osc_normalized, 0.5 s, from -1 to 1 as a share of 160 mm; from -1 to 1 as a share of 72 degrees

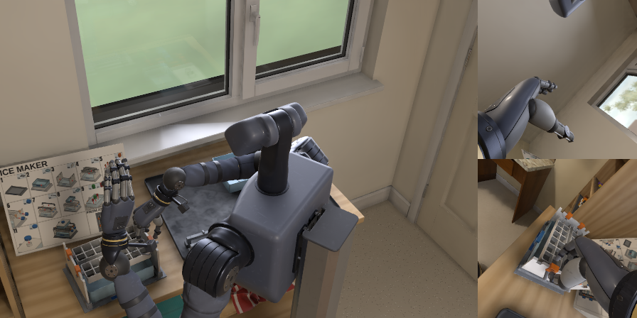R 475 -24 142, 0 0 -100, 47 88 0, 16, tips 15 26 124, 15 68 126, 6 44 71, -10 41 63, -22 40 57. L 393 168 589, 73 -49 47, 56 4 -83, 96, tips 15 12 123, 21 -106 124, 4 -106 125, -13 -107 122, -28 -104 102. Base. Camera -402 930 1532, 39 -66 -64, -85 -53 3

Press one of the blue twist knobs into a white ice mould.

[0.000, 0.001, 0.145, 0.000, 0.000, 0.000, 0.68, 0.000, 0.000, 0.000, 0.000, 0.000, 0.000, 0.002, -0.002, 0.009, 0.000, 0.000, 0.010, 0.001, -0.003, 0.008, 0.000, 0.000, 0.000, 0.000, 0.000, 0.000, -1.00, 0.000, 0.000, 0.000, 0.000, 0.000, 0.000, 0.000, 0.000, 0.000, 0.000, 0.000, 0.000, 0.000, 0.000, 0.000, 0.000, 0.000, 0.000]
